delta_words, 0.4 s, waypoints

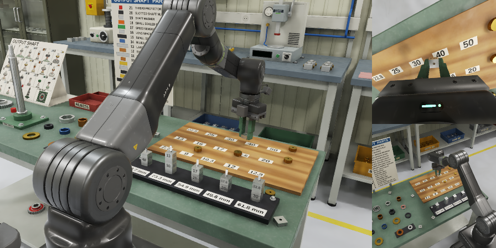R 217 433 1014, 0 100 0, 68 0 -73, 23. Base. Camera 468, 1 37 93, 100 -2 0

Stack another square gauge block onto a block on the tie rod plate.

R left 93 up 39 near 134 ccw 9 close 23 B500500500
